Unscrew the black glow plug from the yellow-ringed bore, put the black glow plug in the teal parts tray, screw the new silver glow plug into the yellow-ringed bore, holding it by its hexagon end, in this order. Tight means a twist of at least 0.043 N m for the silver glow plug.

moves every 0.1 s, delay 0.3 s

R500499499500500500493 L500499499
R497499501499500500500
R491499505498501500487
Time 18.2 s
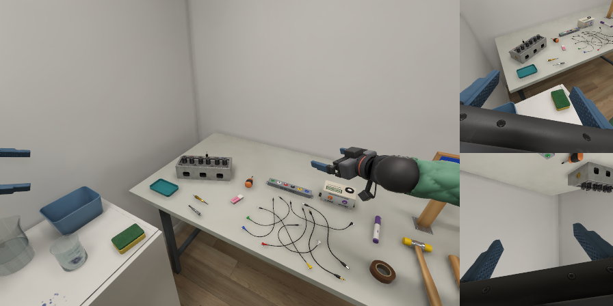C530 R580588397469534589410519462110e691549267 L366577361569539561552533421110e315611215

R481499513496502501500
R471499521493503501493
R464499526492504501500 L500499499
R459499528491504501494
R458500529491504501500
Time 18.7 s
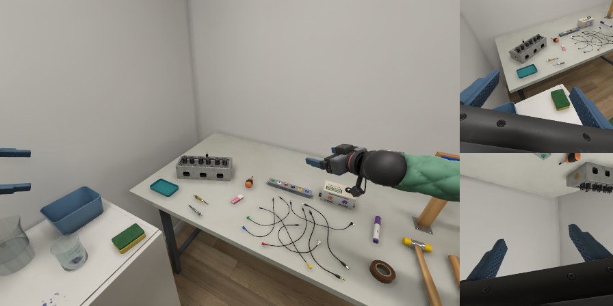C530 R573588401471538588409516463090e690553275 L366577362569539561552533421110e315611216

R458500528491505501493
R458501528491505501500e460525567
R459502528491505501494 L501498498
R458502528491505501500
R459504528491505501493
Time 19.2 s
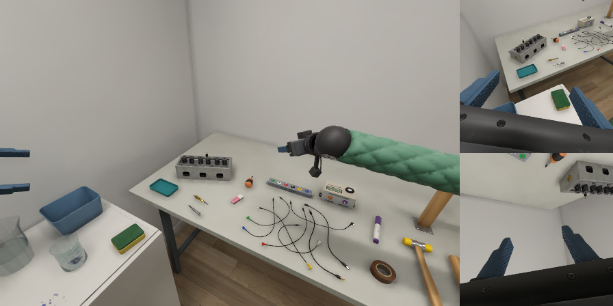C530 R549589418477554581405507469077e672573315 L366577361569539561552533421110e315611214

R459505529491505500500
R459506528491506500494
R460507527492506501500
R460507528492506501493 L501498498
R461508528492505500500
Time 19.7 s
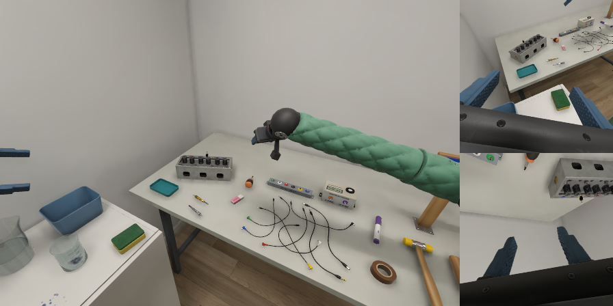C530 R525592435485568572403502477058e647581344 L366577361569539561552533421110e316611214

R461509528492505500494
R461510527492506500500
R460511528492507500494
R462511527492506500500
R462511527493506500493
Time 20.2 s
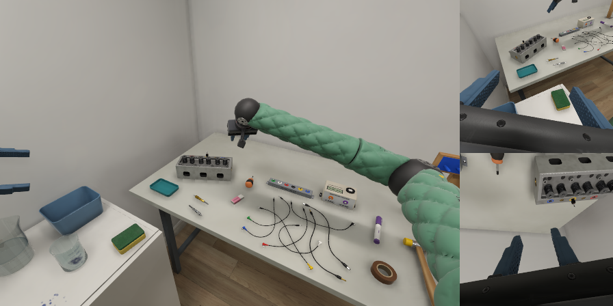C530 R503598450492579561401499488045e618584362 L367577360569539561552533421110e316610214

R462512527493506500500
R462513526493506499500
R464515526493506499500
R466517525494506500500
R474519521495505500500
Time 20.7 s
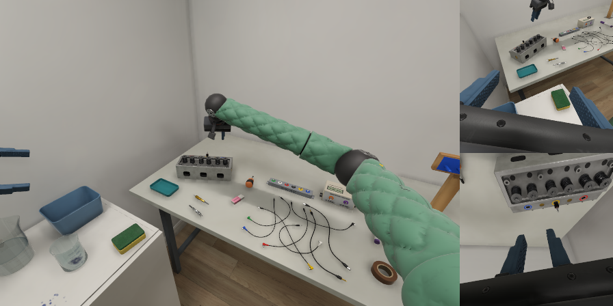C530 R481606466499587548400499500032e587583373 L367577360569539561552533421110e316610213

R483521515497503500497
R494519509499501500497
R500515505500500500497
R502508502
hold
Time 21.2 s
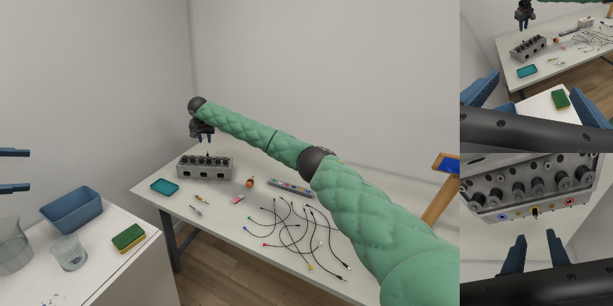C530 R468617476503592540400500508029e565584376 L368577360569539561552533421110e317610213

hold
hold
R501499499
hold
hold
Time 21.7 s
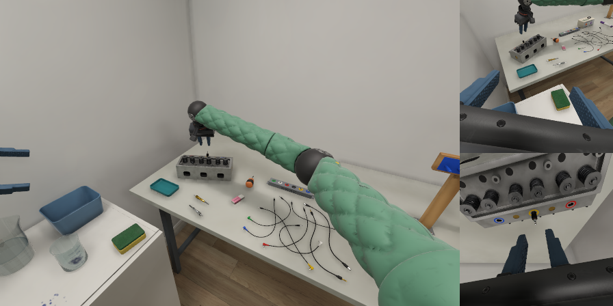C530 R467620477503591540400500507029e565585375 L367577360569539561552533421110e317610213

L501498498
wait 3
R502497498
hold
R502497498
hold
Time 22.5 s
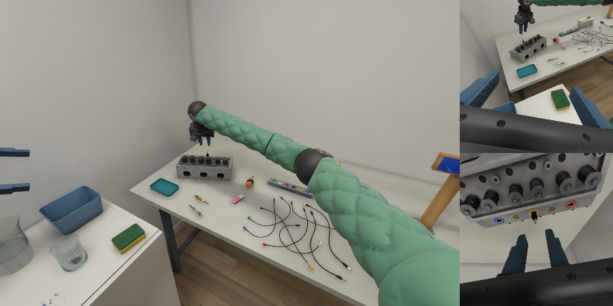C530 R468620476503591540400500507029e565585375 L367577360569539561552533421110e317610213

hold
R501498499501520509497
R501498499502540518500e486512498
R501500499502547521500
R502498500502547521500
R502499499502546520500
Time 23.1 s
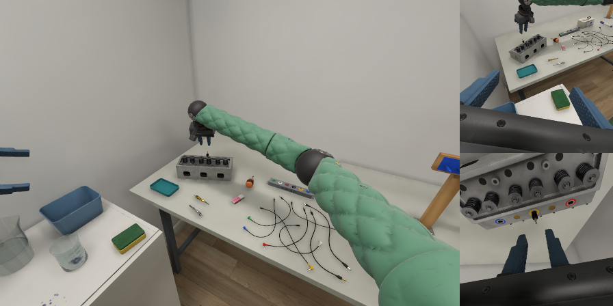C530 R468619476503591540402495519029e565586375 L367577360569539561552533421110e317610213

R502499499502547521500
R500499499502547521500
R501498499502547521500
R501499499502547521500e481514495
R501499499501547521500
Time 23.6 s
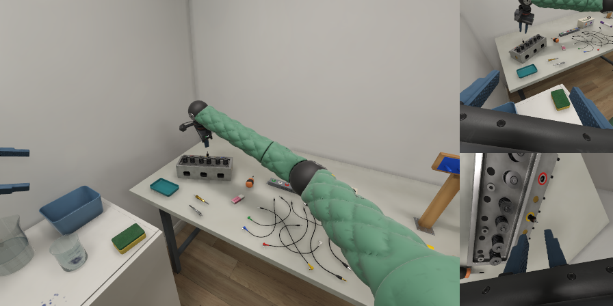C530 R468619476503591541471462588026e560597372 L367577360569539561552533421110e317610213

R501499498501547521500
R501498499502547520500
R501498499502547520500
R501498499502547520500
R501499499502546520500e478511493
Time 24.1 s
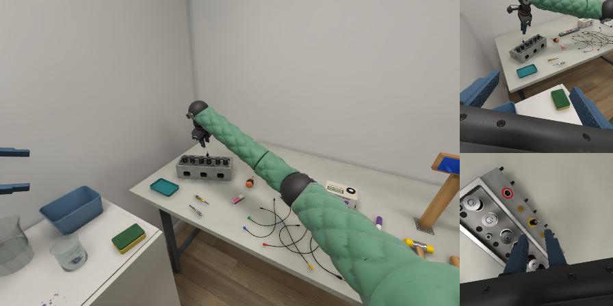C530 R468619476503592540556465575026e554605370 L367577360569539561552533421110e317610213

R501499500502543519497
R502503501501527512500
R502507504501509504497
R503514510
R503520514
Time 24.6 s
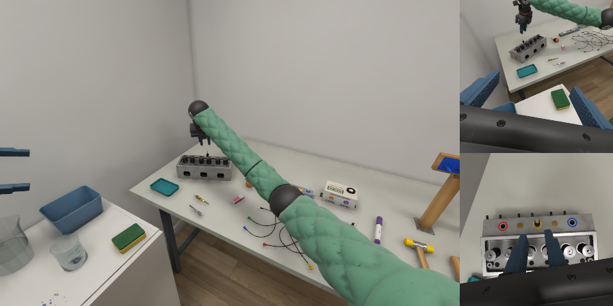C530 R468620477503592540600499495023e544614365 L368577360569539561552533421110e317610213

R504523514
R503521512
R503518507
R502514502
R502512500
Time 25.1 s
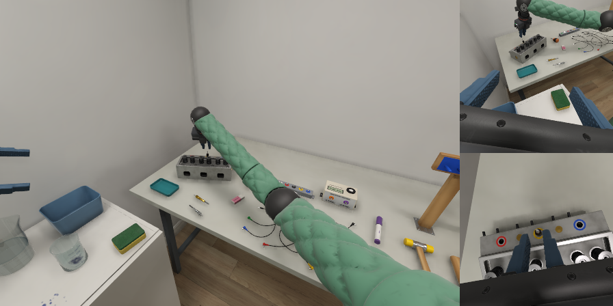C530 R469630483503592540600500492021e542614365 L367577360569539561552533421110e317610213

R501509499
R501506499
R501503499
R501500499
R501499499500500500479
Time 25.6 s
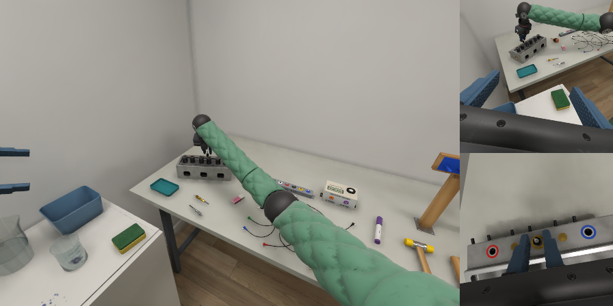C530 R469638485503591540600500492021e542617363 L368576360569539561552533421110e317610213

hold
hold
hold
hold
hold
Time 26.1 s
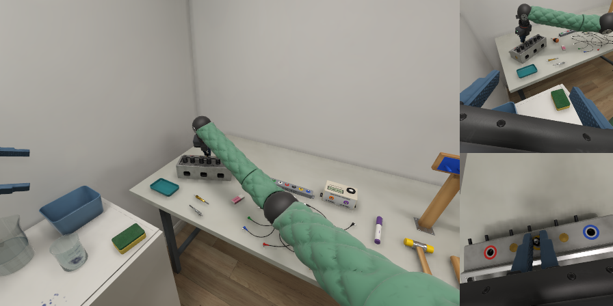C530 R469639485503591540600500492011e542617363 L368577360569539561552533421110e317610213

R501498499500496501500
R501498499500491502500
R501498499501487504500
R501498499501484504500 L502498499
R501498499501482504500
R501498499501482504500
R501498499500482505500e506496502
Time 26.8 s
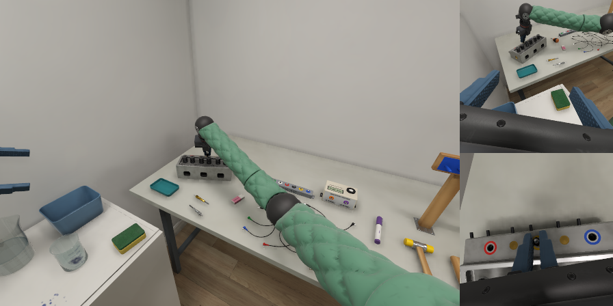C530 R469639485493591540600505507011e546619363 L368577360569539561552533421110e317610213

R501498499500482505500
R501498498501482504500
R501498498501482504500
R501498498501482504500
R501498498501482504500 L501498498
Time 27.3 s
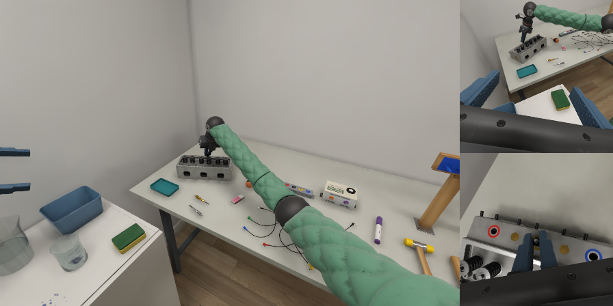C530 R468639485471589535591514540011e552621362 L368577360569539561552533421110e317610213

R501498498501482504500
R501498498501482504500
R501498498501483504500
R501498498501483504500
R502498498501482504500
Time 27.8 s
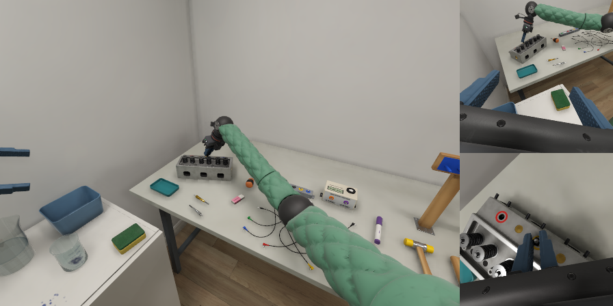C530 R467639484453585523570520569011e553619363 L368577360569539561552533421110e317610213

R502498498501482504500
R502498498501482504500
R502498498501483504500
R502498498501486504500
R502498498501490503500
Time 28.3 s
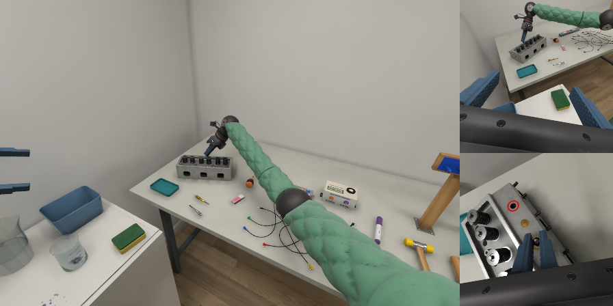C530 R467639484441581505541525588011e550612366 L368577360569539561552533421110e317610213

R502498498500494501500
R502498499500498500500
hold
hold
R502498499500500500510
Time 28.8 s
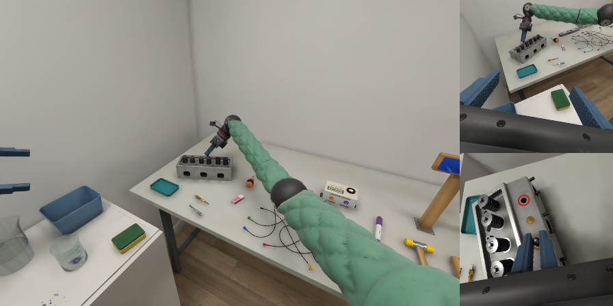C530 R467639483437577493522526594011e547607368 L368577360569539561552533421110e317610213

R502498499500500500507
hold
R502498498
R501497498501503499500
R501495500500507498500
R502493501500511497500
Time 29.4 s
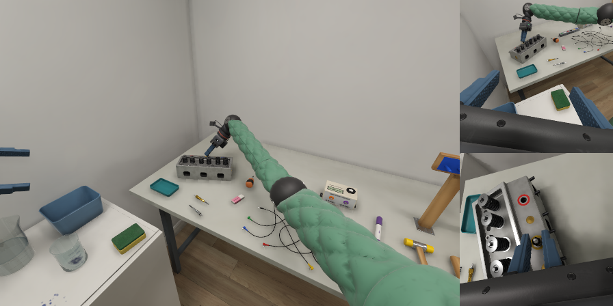C530 R467638484437577493521526594018e547606368 L368577360569539561552533421110e317610213

R502492501500515496500
R502494500500518496500
R501497500500518496500
R501498500499519495503
R502499500499519495500
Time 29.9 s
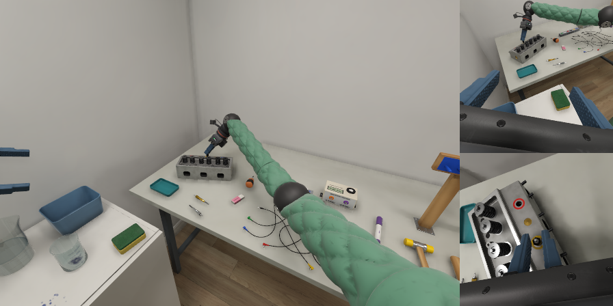C530 R468636484441581505541524588018e551613366 L367577360569539561552533421110e317610213

R502498500500519495500
R502498500500518496500
R502499499500518496500
R502499499500518495500
R502498500500518495500
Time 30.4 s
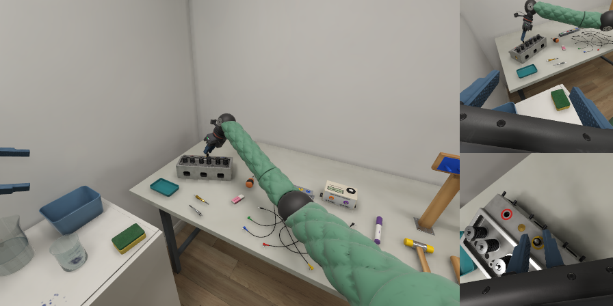C530 R468636485455586524572519567021e553618364 L367577360569539561552533421110e317610213

R502498500499518495500
R502498499499518495500e487492503
R502498499500518495500
R502499499500519495500
R502499499500519495500
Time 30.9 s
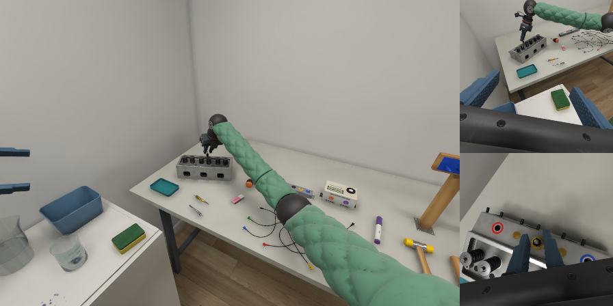C530 R468636485474590535592512538021e551618363 L367577360569539561552533421110e317610213

R502498499500519495500
R502498499499518495500
R502498499499518495500
R502498498500518495500
R503499498500519495500
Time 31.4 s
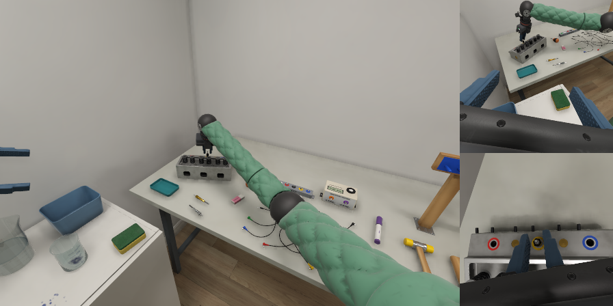C530 R469636485496591541600503502021e544616364 L368576360569539561552533421110e317610213

R502499498500518495500
R501500498499518495500
R502502497499519495500
R502502497500519495500
R502502497500518495500
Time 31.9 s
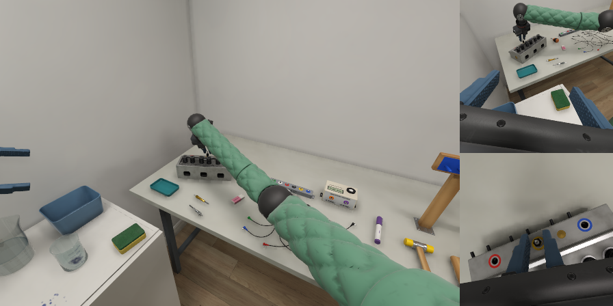C530 R470637485519591537594494468021e534609365 L368576360569539561552533421110e317610213

R502501497500516495500
R502499497500513496500
R502498497500509498500
R502497497
hold
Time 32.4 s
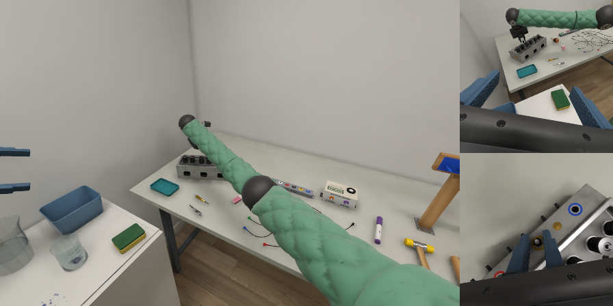C530 R470639484538588527578485439021e521600365 L368576360569539561552533421110e317610213

hold
R501498498500500500479
hold
hold
hold
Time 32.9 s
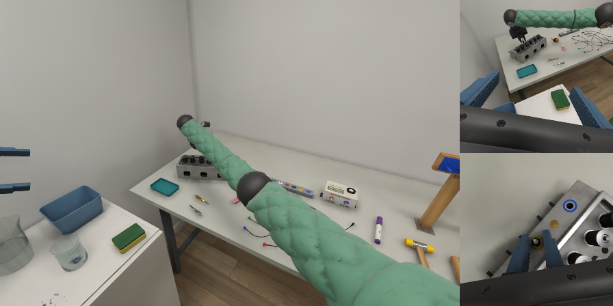C530 R470638484541588525574484434021e520599365 L368576360569539561552533421110e317610213

R501498498500498501500
R501498499500493502500
R501498499500488503500
R501498499500485504500e513508500
R501498499501483505500
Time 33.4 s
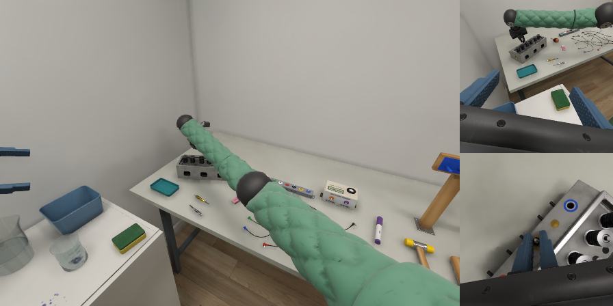C530 R470639484540588526576485436011e522601365 L368576360569539561552533421110e317610213

R501498500501481505500
R501498499500481505500
R500498499501481505500
R500498499501481504500
R500498499500481504500
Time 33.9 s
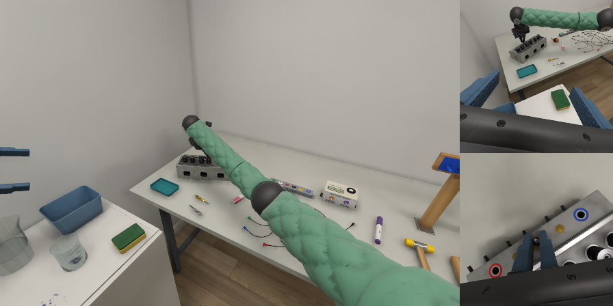C530 R470639484524591535591492460011e533609365 L368576360569539561552533421110e317610213

R500498499500482505500
R500498499501482505500
R501498499501481505500
R501498499500481505500
R501498499500482504500
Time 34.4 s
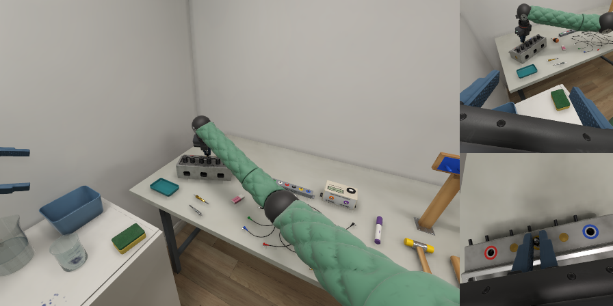C530 R469639485499591541600502498011e545618363 L368576360569539561552533421110e317610213

R501498499501482504500
R501498499501481505500
R501498499500481505500
R501498499500482505500e501492504
R501498499501482504500
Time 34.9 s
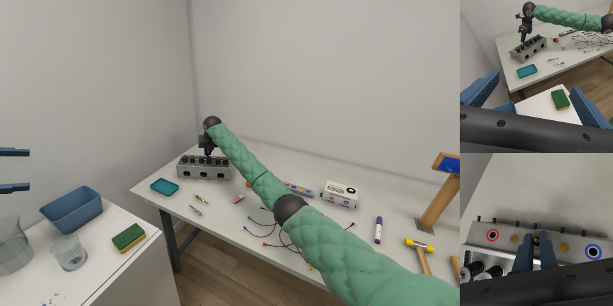C530 R468638485476590537594511533011e551620362 L368576360569539561552533421110e317610213

R501498499501481504500
R501498498501481505500
R501498498501482505500
R501498498500482504500
R501498498500481505500
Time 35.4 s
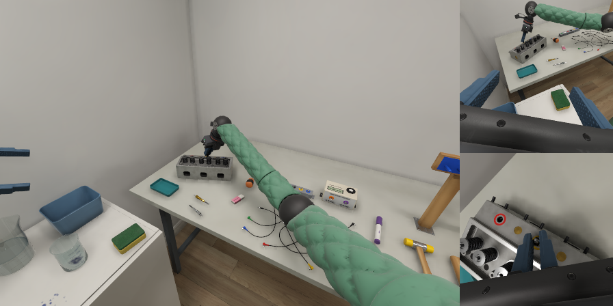C530 R468638484456586525574519564011e554619363 L367576360569539561552533421110e317610213

R501498498501481505500
R501498498501481505500
R501498498501482505500
R501498498501483504500
R502498498501487503500
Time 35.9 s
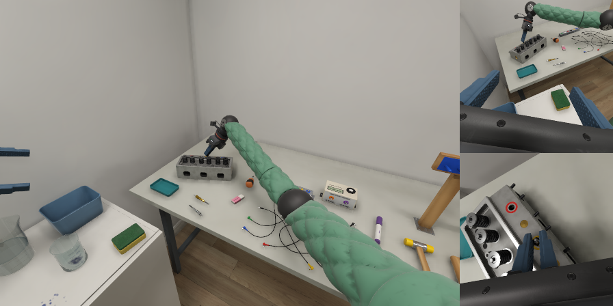C530 R467638484442581508545524586011e551613366 L368576360569539561552533421110e317610213

R502498498500492502500
R502498498500496501500
hold
hold
R502498499500500500510
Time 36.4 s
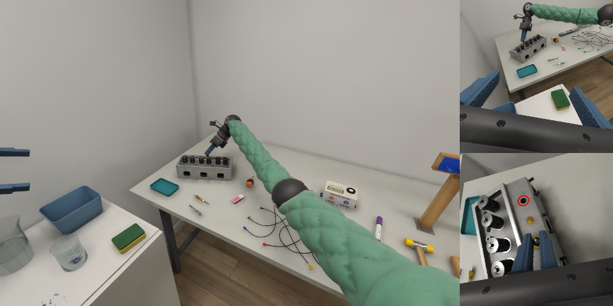C530 R467638483437577493521526594011e547606368 L368577360569539561552533421110e317610213

R502498499500500500507
hold
hold
R501497499500503499500
R501495499500507498500
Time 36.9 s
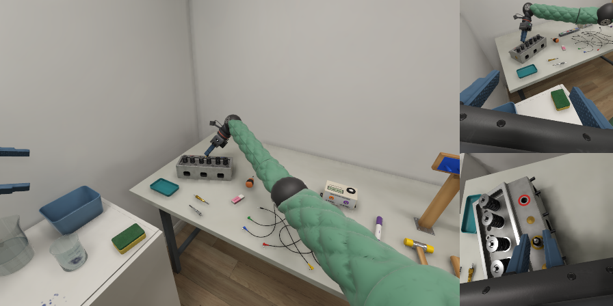C530 R467638484437577493521526594020e547606369 L368576360569539561552533421110e317610213

R502493500500511497500
R502493501500515496500
R501494501500518496500
R501497500499519496500
R502498500499518495503
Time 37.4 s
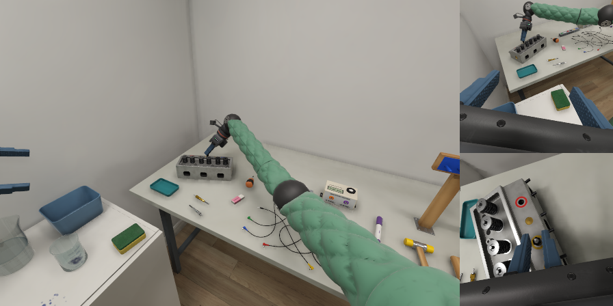C530 R468637484440580501534525591018e551611367 L368576360569539561552533421110e317610213

R502499500500518495500
R501499500500519495500
R502498500500519496500
R502498499500519495500
R502499499499518495500
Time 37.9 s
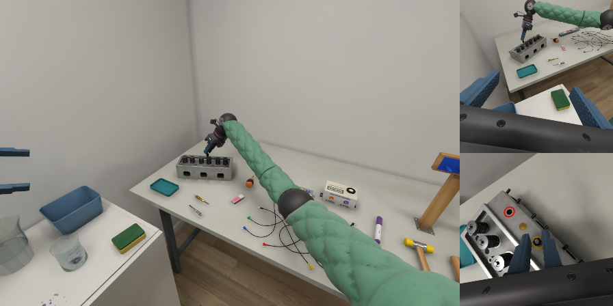C530 R468636485451585520566521572021e554617364 L367576360569539561552533421110e317610213

R501498499499518495500
R502499500500518495500
R502498499500519495500e488493503
R502498499500518495500
R503498500500518495500
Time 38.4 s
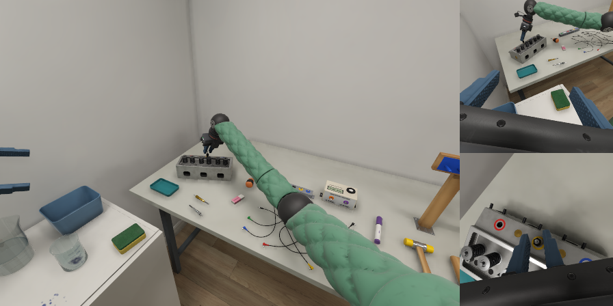C530 R468636485470589534589514544021e552618364 L367576360569539561552533421110e317610213

R502499499499519495500
R502498499499519495500
R501498499500518495500
R503498499500518495500
R502498498500518495500
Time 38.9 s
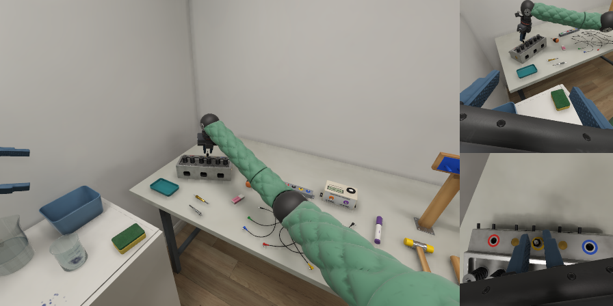C530 R469636485492591540599505509021e546615364 L368576360569539561552533421110e317610213

R502499498500518495500
R502499498500518495500
R502500498499519495500
R502502497499519495500
R502502497500518495500
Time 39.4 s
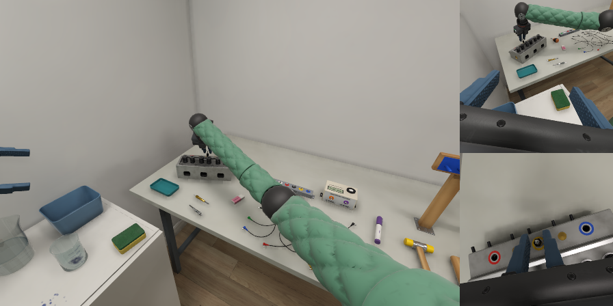C530 R470636485514591539597495475021e537610365 L368576360569539561552533421110e317610213

R502503496500519495500
R502501496500517496500
R502499497500513496500
R503498498500508497500
hold
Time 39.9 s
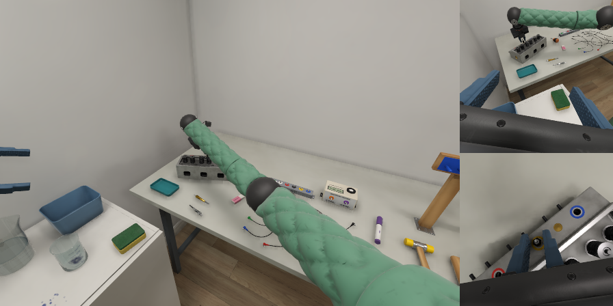C530 R470638484535589529580487442021e524601366 L368576360569539561552533421110e317610213

hold
hold
R501498498500500501479
hold
R501498498500500500500
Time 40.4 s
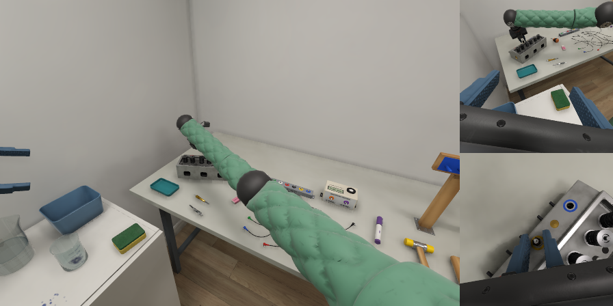C530 R470638484541588525574484435021e520598366 L368576360569539561552533421110e317610213

R502498498
hold
hold
R502498498500498501500
R501498499500494502500
R501498499500489503500
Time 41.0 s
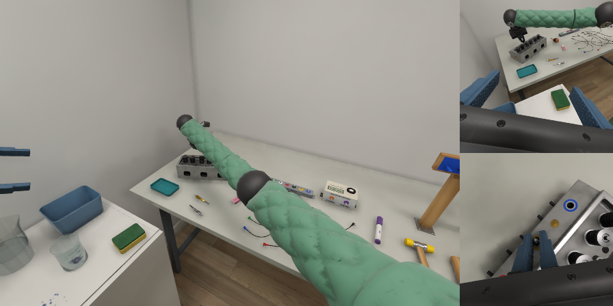C530 R470638484541588525574484434011e520598366 L368576360569539561552533421110e317610213

R501498500501484504500e514509500
R501498500501482505500
R501498500501481505500
R501498500501481504500
R500498500501481504500
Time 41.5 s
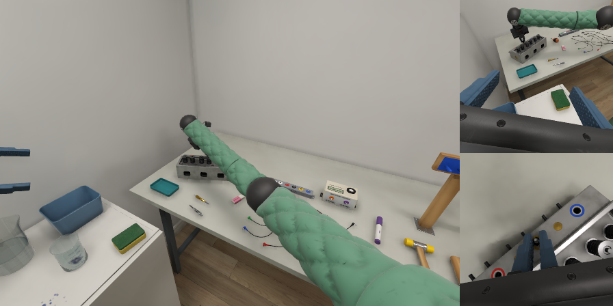C530 R470639484528590533588490453011e531607365 L368576360569539561552533421110e317610213

R500498499501481505500
R500498499501481505500
R501498499501481505500
R501498499501482505500
R501498499500482504500
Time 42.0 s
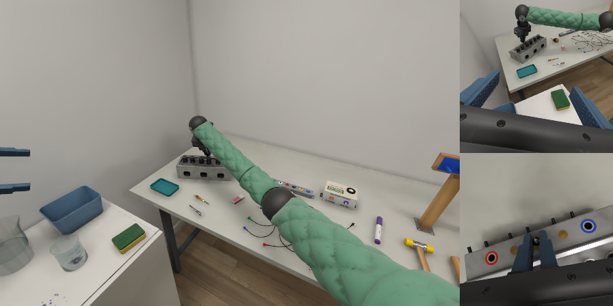C530 R469639485506591540599499488011e542615364 L368577360569539561552533421110e317610213

R500498499500481504500
R500498499501481505500
R501498499501482505500
R501498499501482504500
R501498499501482504500
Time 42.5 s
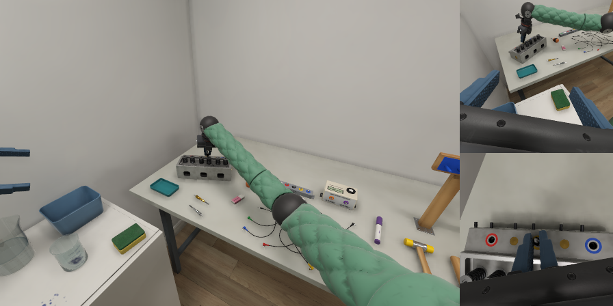C530 R468639485482591539597509523011e550619363 L368577360569539561552533421110e317610213

R501498499501481505500
R501498499501481505500
R501498499501482504500
R501498499501481504500
R501498498501481505500
